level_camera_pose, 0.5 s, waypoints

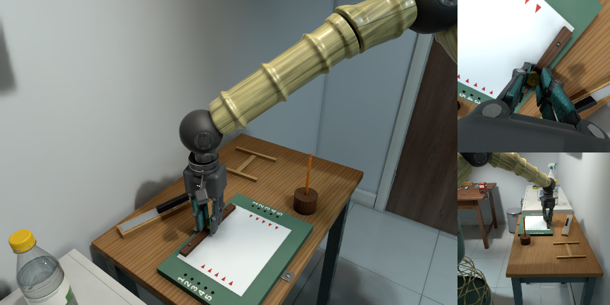R -65 543 572, 0 100 -2, -95 1 32, 21. Base. Camera 1375, -2 53 85, 100 4 0
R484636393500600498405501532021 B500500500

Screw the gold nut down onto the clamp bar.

R484635393501600500411501545032
